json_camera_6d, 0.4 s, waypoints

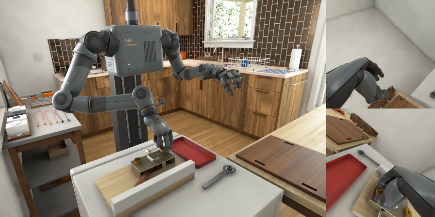R 3 153 772, 6 94 32, 57 23 -78, 16, tips 17 31 123, 25 62 124, 6 64 123, -13 40 61. L 320 -89 896, 18 85 -49, -10 51 85, 36, tips 17 -21 124, 26 -73 125, 6 -73 124, -13 -40 67. Camera 482, -4 -94 -33
{"right": {"position": [0.003, 0.153, 0.772], "rotation": [0.816, -0.232, 0.529, 0.575, 0.233, -0.784], "gripper": 0.016, "thumb": [0.017, 0.031, 0.123], "index": [0.025, 0.062, 0.124], "middle": [0.006, 0.064, 0.123], "ring": [-0.013, 0.040, 0.061]}, "left": {"position": [0.320, -0.089, 0.896], "rotation": [-0.978, 0.102, -0.180, -0.103, 0.512, 0.853], "gripper": 0.036, "thumb": [0.017, -0.021, 0.124], "index": [0.026, -0.073, 0.125], "middle": [0.006, -0.073, 0.124], "ring": [-0.013, -0.040, 0.067]}}

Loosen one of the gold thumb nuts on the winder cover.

{"right": {"position": [0.002, 0.151, 0.768], "rotation": [0.107, -0.333, 0.937, 0.993, -0.019, -0.120], "gripper": 0.003, "thumb": [0.018, 0.041, 0.120], "index": [0.025, 0.057, 0.123], "middle": [0.006, 0.060, 0.122], "ring": [-0.013, 0.041, 0.058]}, "left": {"position": [0.320, -0.088, 0.895], "rotation": [-0.978, 0.103, -0.180, -0.103, 0.511, 0.853], "gripper": 0.036, "thumb": [0.017, -0.021, 0.124], "index": [0.026, -0.073, 0.125], "middle": [0.006, -0.074, 0.124], "ring": [-0.013, -0.040, 0.067]}}
